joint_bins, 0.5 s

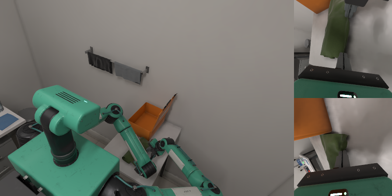R joints 61 44 -83 99 90 -49 50, 568 -103 24, 5 59 -81, -6 -80 -59, 2. L joints 83 -18 -120 89 -108 102 -80, 429 -97 24, 38 52 -76, -7 -80 -59, 2. Torso joints 653. Base. Camera -138 -368 1063, 72 33 -61, 49 -87 10

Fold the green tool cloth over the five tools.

128 128 128 129 126 128 129 39 128 128 128 129 128 128 128 23 128 128 128 128
